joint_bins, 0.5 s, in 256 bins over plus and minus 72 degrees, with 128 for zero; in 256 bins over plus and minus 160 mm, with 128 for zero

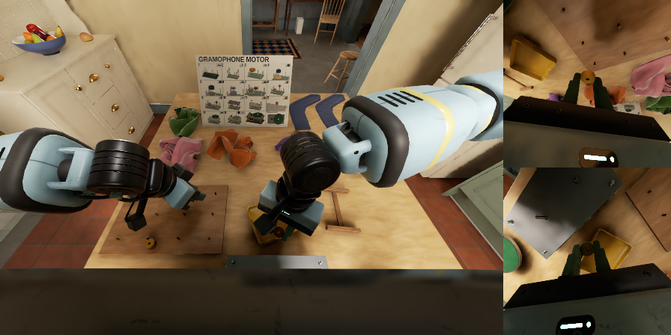R joints 129 27 -109 130 103 -65 -53, 298 -62 140, -18 9 -98, 50 87 -1, 23. L joints 105 54 -89 139 -115 74 48, 398 147 142, 32 -25 -91, 64 77 1, 25. Torso joints 432. Base. Head 0 52. Camera 176 2 535, 62 0 -79, 0 -100 0

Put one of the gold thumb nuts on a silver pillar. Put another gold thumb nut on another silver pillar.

128 127 128 127 128 128 127 41 128 128 128 127 128 127 127 44 128 38 71 128 128 128
